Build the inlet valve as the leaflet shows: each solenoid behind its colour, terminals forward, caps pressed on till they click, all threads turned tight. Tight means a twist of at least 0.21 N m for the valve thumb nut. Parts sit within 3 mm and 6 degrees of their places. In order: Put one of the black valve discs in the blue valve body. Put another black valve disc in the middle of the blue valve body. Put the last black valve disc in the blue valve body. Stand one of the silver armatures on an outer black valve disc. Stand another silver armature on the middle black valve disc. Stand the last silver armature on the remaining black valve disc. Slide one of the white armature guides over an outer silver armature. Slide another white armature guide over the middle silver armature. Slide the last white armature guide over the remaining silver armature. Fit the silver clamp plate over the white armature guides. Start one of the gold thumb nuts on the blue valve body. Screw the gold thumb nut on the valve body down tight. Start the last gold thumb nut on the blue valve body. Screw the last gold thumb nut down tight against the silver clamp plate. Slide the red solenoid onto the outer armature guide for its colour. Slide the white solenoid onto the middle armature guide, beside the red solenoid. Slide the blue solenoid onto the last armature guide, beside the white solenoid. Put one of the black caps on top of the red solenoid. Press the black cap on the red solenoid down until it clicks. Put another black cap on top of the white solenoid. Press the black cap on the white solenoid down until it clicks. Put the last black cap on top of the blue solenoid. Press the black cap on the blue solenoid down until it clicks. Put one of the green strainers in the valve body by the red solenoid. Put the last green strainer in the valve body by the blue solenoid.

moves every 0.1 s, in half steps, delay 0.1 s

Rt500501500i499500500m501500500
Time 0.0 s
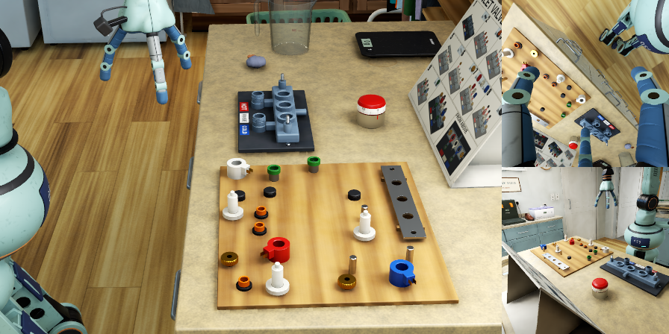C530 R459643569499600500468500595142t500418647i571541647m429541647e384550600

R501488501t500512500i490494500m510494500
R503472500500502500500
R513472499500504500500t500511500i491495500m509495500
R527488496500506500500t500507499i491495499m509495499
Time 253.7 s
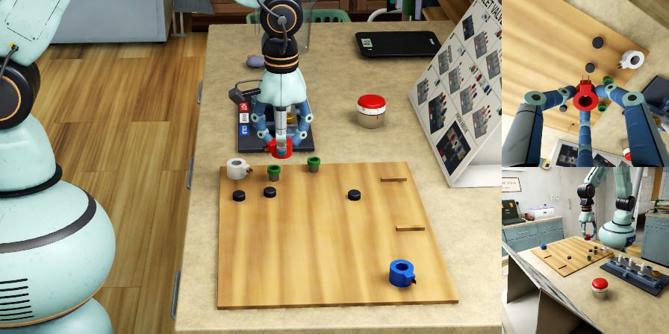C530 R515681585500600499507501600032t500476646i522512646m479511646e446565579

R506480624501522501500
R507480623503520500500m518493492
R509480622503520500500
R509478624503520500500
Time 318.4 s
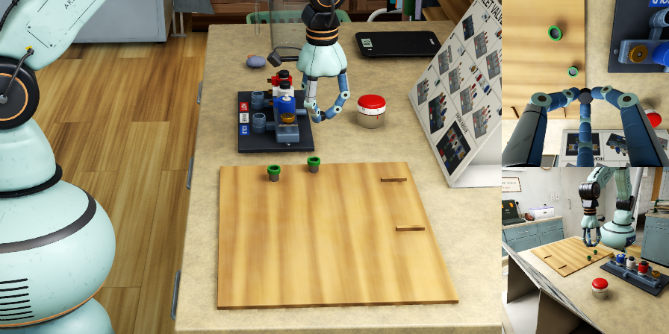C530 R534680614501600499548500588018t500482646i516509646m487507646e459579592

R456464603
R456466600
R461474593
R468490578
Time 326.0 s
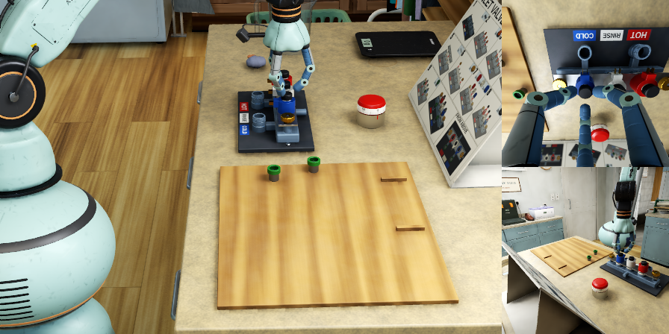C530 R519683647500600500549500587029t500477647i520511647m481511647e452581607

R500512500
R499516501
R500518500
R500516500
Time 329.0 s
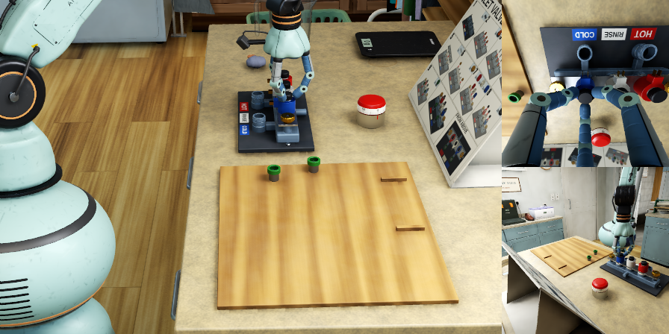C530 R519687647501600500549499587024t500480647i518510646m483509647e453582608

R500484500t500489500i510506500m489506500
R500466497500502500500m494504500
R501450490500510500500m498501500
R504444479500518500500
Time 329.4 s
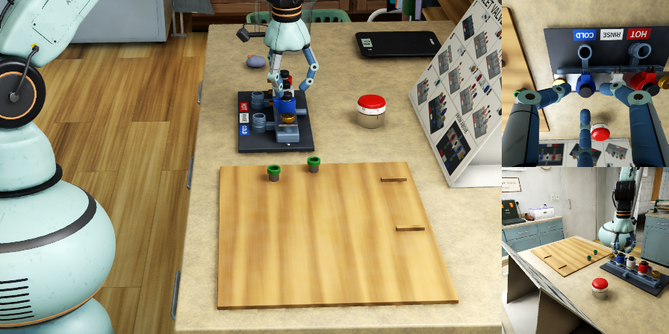C530 R520682647501600500551499586049t500467647i528517646m472516647e452581607

R511462458499532501500
R517490435500544503500
R522508418501556501500
R525516404500564500500
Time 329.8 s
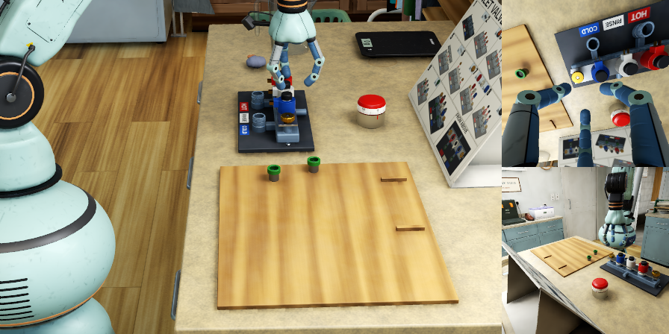C530 R522675636500600501572500569050t500467647i529517646m471516647e451576602

R525518401500566500500
R525518401500566500500
R524520408500560500500
R521526419499550501500
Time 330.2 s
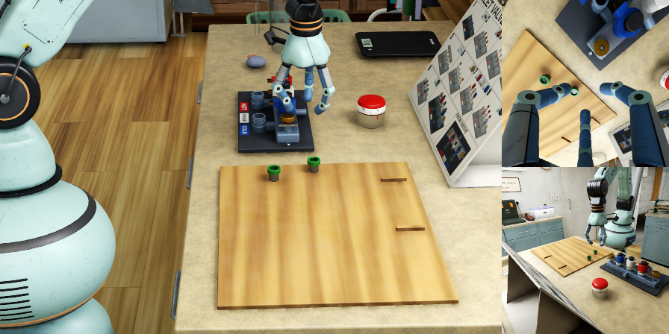C530 R528679614500600501596500526050t500467647i529517646m471516647e454575593

R517544443497530500500
R510562467499514499500
R504558487
R501542496
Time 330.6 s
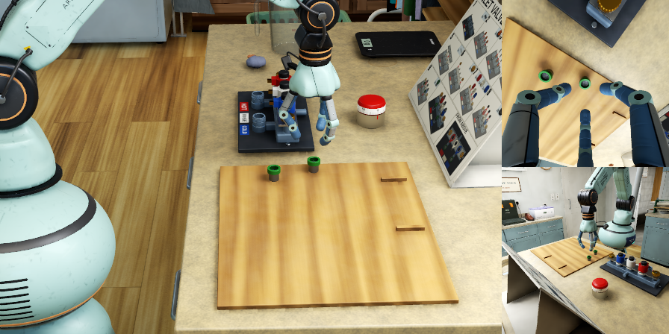C530 R531690604500600500600500506050t500467647i529517646m471516647e459578589

R500524500
hold
hold
hold
hold
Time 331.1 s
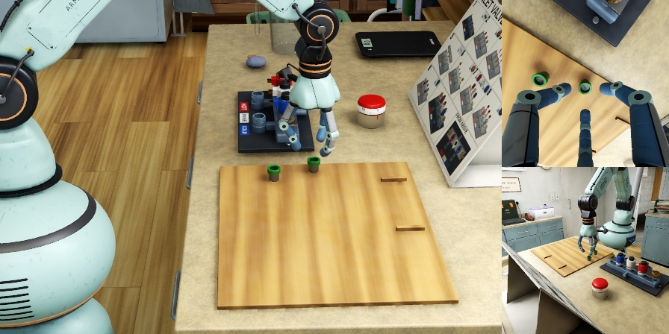C530 R531694604501600500600499506050t500467647i529517646m471516647e462580590

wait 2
R499512499t500505500i496498500m505497500
R499524499
R500530500t500505500i496498500
R500530500t500505500i496497500m505497500
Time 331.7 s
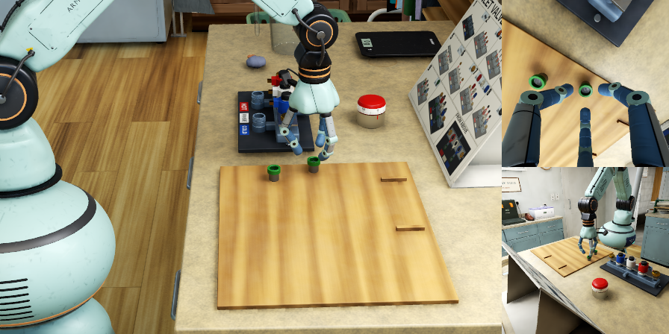C530 R531698603501600500600499506042t500471647i526515646m475514647e462581590

R500524500t500505500i496497500m505497500
R500516500t500505500i496497500m505497500
R500508500t500505500i496498500m505497500
Rt500505500i496498500m505497500
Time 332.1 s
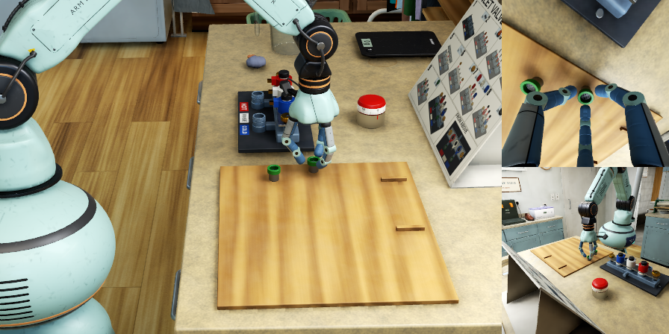C530 R531702603500600500600500506031t500477647i522512646m480511647e465584591

Rt500505500i496498500m505497500
Rt500505500i496498500m505497500
Rt500505500i496498500m505497500
Rt500503498i496498498m505497497
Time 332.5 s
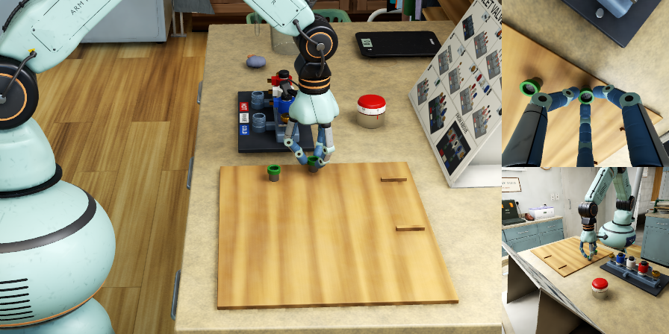C530 R531702603501600500600499506022t500482647i519511647m484509648e465584591

R500498500t500507496i491495495m510494494
R500484500t500510494i486492492m515492491
R499466501499498501500t500511495m514492492
R487448510499492501500
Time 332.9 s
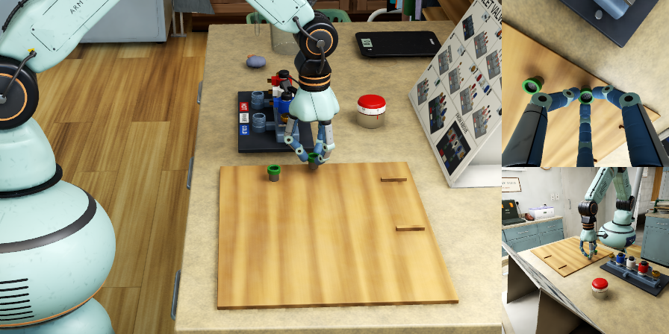C530 R531700603500600500600500506020t500483646i517510646m485508647e464583590

R472438523500482500500
R452448540500462500500i488492494
R438466554500444500500
R435480560499436501500
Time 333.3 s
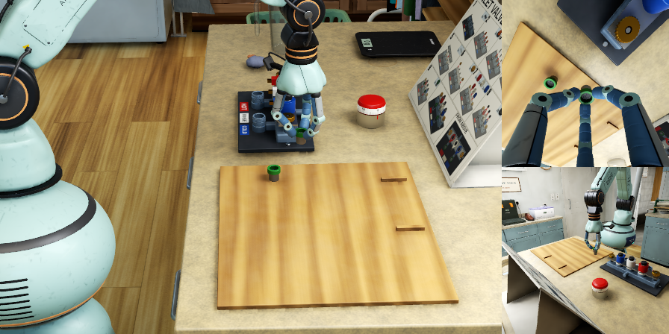C530 R523688610501600500596499528020t500483646i517510646m485508647e456575591

R439486561500434503500
R446490565501434501500
R452490568500432500500
R458488571499432501500
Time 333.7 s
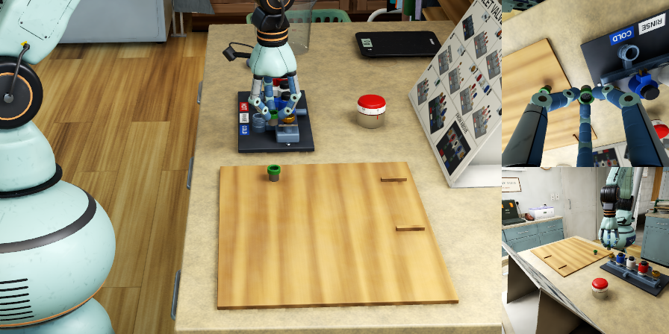C530 R510685624501600500570499571020t500483646i517510646m486508646e446570596

R462488575499434501500
R468488578501434501500
R470488578501432501500
R476488578500434500500
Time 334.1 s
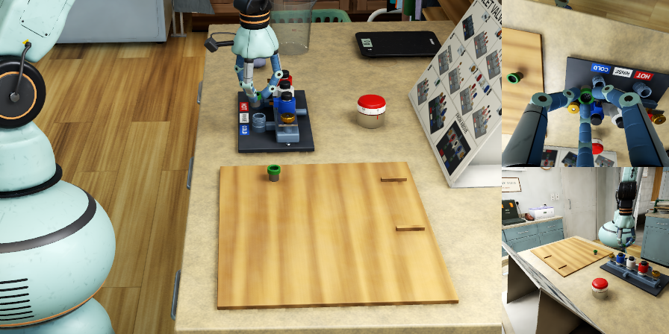C530 R502683640500600500526500597020t500483646i517510646m486508646e441570602

R482488581500434500500
R487488583501432501500
R496488583501434501500
R514490588501442499500
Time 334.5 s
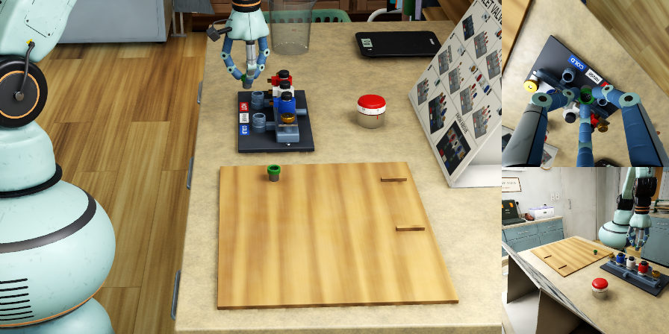C530 R499680658500600500475500597020t500483646i517510646m486508646e440573609

R526500585501456499500
R526526565500474500500
R520548542500490500500
R510550518503498500500
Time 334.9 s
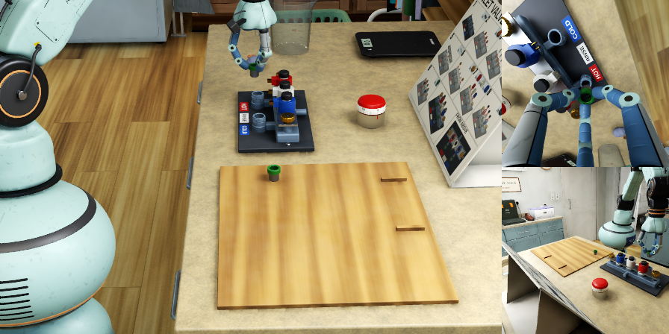C530 R503683674500600499449501586020t500483646i517510646m486508646e445584619

R503540506
R500522500
R500508500
hold
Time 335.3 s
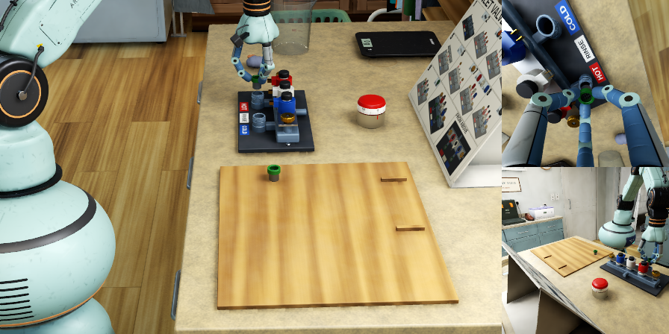C530 R504690676500600500448500586020t500483646i517510646m486508646e447589622

hold
hold
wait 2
R500512500
R503524500
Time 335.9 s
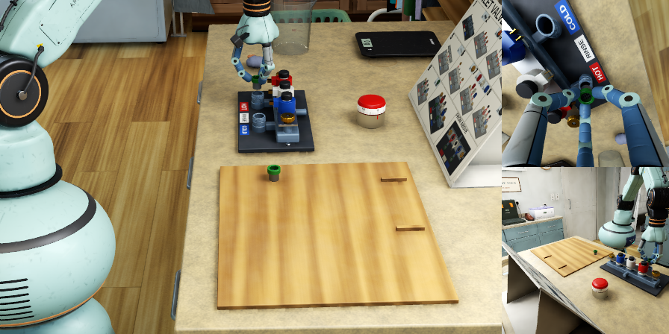C530 R504690676500600500448500586020t500483646i517510646m486508646e447589622

R503530500
R501528501
R500524500
R500518500
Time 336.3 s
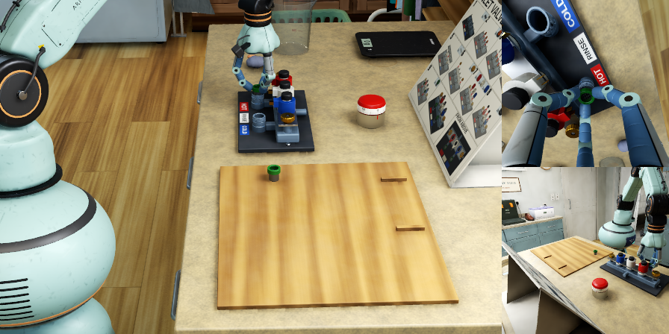C530 R504696676500600500448500586020t500483646i517510646m486508646e449592623

R500510500
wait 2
Rt500505498i494496497m507496497
Rt500501500i499500500m501500500
Rt500498500i502501500m498501500
Rt500496500i503502500m497502500
R500502500t500492500i507504500m492505500
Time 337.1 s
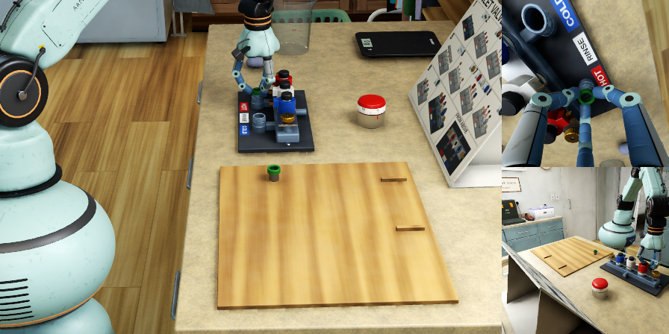C530 R504698676500600500448500586022t500482647i518511646m484509647e449593623

R500498500t500492500i507504500m491505500
R500490500i503502500m494504500
R500484500t500498500m498501500
R500484500
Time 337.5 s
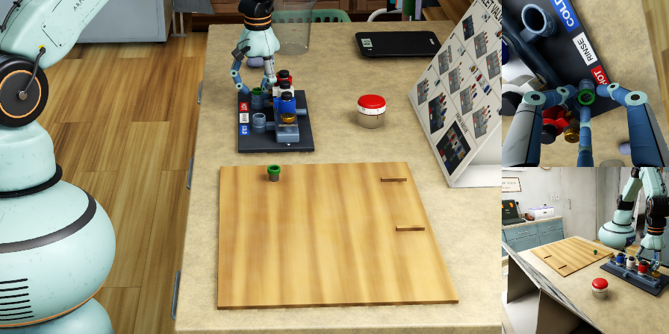C530 R504697676500600500448500586039t500473646i525514646m477513647e449592623

R500486500
R500490500
hold
hold
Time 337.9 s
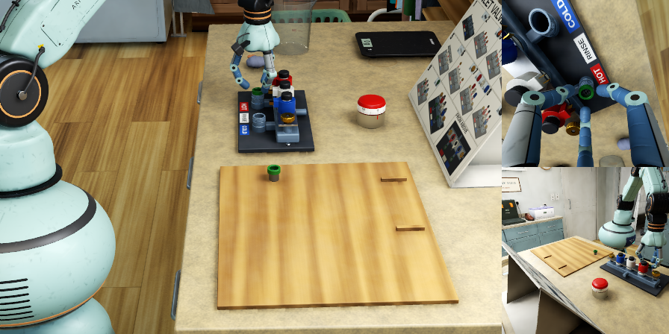C530 R504694676500600500448500586038t500473646i524514646m477513647e448591623

hold
R497482497499502499500t500494500i505502501m495503500
R493462490499506499500
R480454472500516500500m495503500
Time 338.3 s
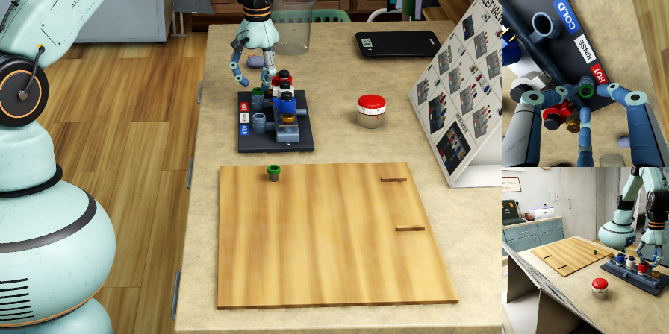C530 R504691676501600500449500586042t500471646i526515646m475514647e448590622

R469458452500528500500
R462470436500544500500
R460486427500558503500
R467494422500564503500
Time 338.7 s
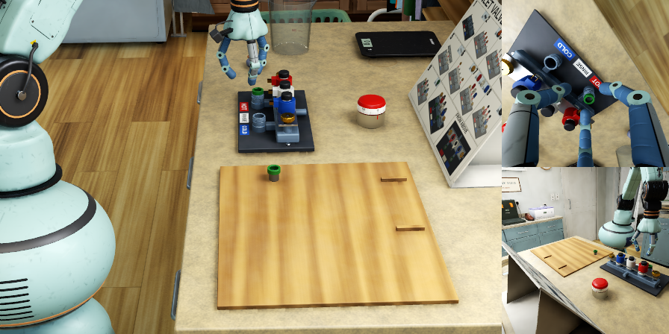C530 R497684664501600500474500597049t500467646i529516647m471516647e441578615

R477496421499564501500
R487496417499562501500
R494496415499564501500
R500496415499564501500
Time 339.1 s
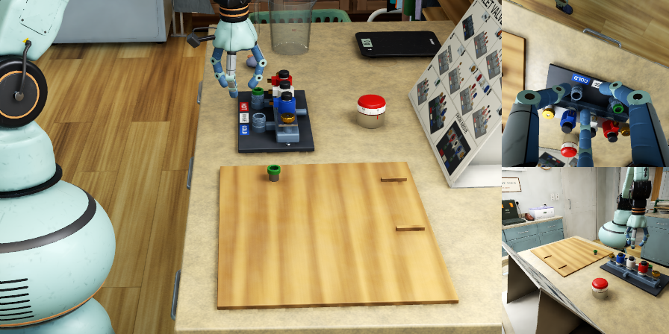C530 R493683646500600500523500597049t500467646i529516647m471516647e436569606

R504498417499564501500
R508498418500564500500
R511496418500562500500
R518496417499564501500
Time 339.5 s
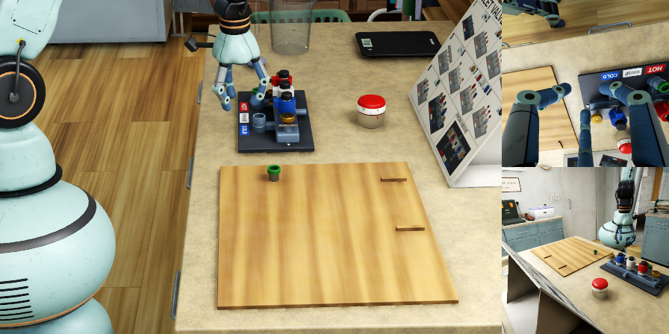C530 R494682628500600501566499575049t500467646i529516647m471516647e434564598

R524496419499564501500
R532496422497564500500
R541496425499560499500
R549504425500552500500
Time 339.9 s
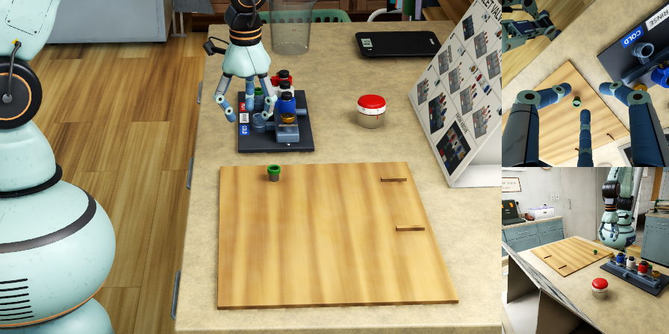C530 R500681610500600500593500536049t500467646i529516647m471516647e436562591

R556516426500542500500
R547536445499524499500
R530550467
R514550486
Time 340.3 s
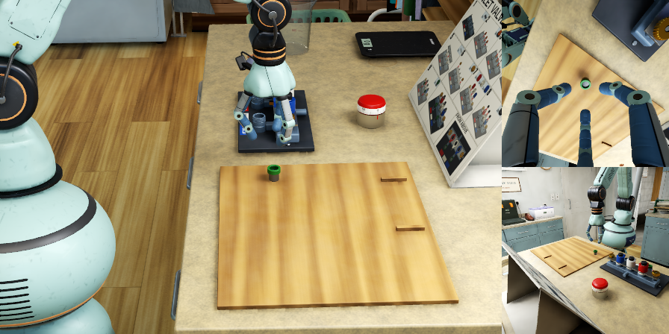C530 R510687597500600500599500510050t500467646i529516647m471516647e444565586

R504538496499500499500
R499520499
R499506501
hold
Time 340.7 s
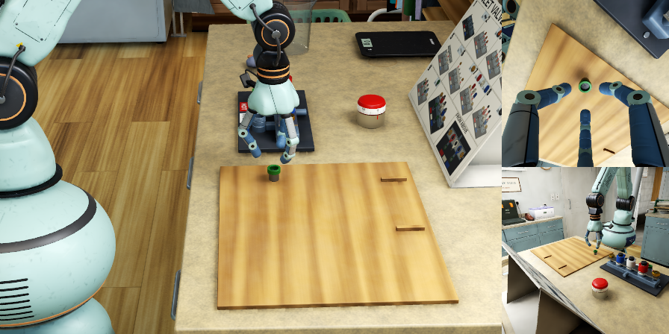C530 R511693595500600500599500510050t500467646i529516647m471516647e450569587

hold
hold
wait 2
R499514499t500505500i495497500m505497500
R499528499
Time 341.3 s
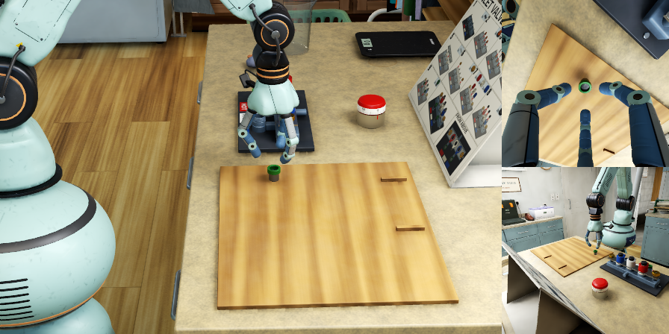C530 R511694596501600500599499510049t500467646i529516647m471516647e450569587

R501534499i495497500
R500534500t500505500i495497500m505497500
R500528500t500505500i495497500m505497500
R500518500i495497500m505497500
